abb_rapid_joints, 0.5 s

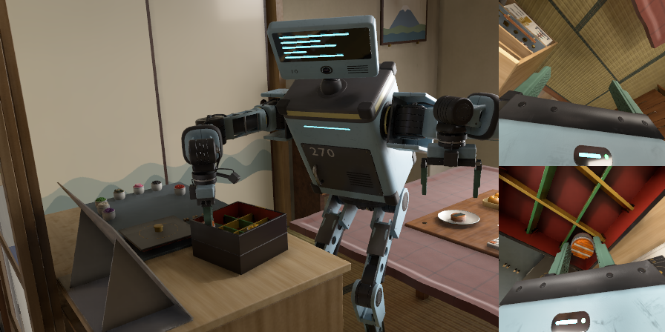R joints 121 14 -87 57 -92 92 -87, 652 -122 100, -1 0 -100, 78 63 -1, 43. L joints 140 92 -90 125 -80 105 -132, 354 446 188, 0 0 -100, -25 97 0, 110. Torso joints 333. Base. Camera 1615 773 613, -77 -59 -26, -59 80 -6
T_ROB_R: MoveAbsJ [121.1,14.4,-87.4,56.6,-91.8,92.1,-86.7], vmax, fine, tool0;
T_ROB_R: g_MoveTo 42.7;
T_ROB_L: MoveAbsJ [139.9,92.2,-89.7,124.9,-80.3,105.1,-131.6], vmax, fine, tool0;
T_ROB_L: g_MoveTo 110.0;
Set_torso [333.2];
Set_base [0.0,0.0,0.0];

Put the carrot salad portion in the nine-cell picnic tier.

T_ROB_R: MoveAbsJ [121.0,14.4,-87.4,56.6,-91.8,92.0,-86.7], vmax, fine, tool0;
T_ROB_R: g_MoveTo 57.7;
Set_base [0.1,-0.1,0.0];
